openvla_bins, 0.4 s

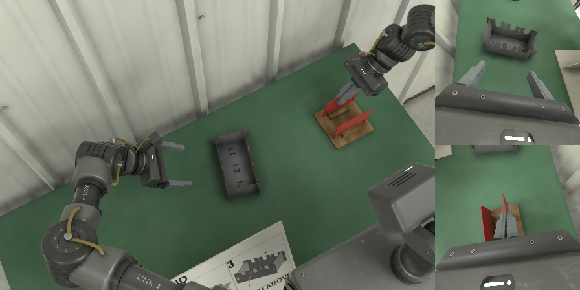R 323 -121 1481, -53 59 61, -47 -80 37, 1. L -88 53 1422, 76 10 64, 21 89 -39, 90. Camera 1423, -5 -40 -92

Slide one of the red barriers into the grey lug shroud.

81 143 90 128 133 138 0 128 128 128 128 128 128 208
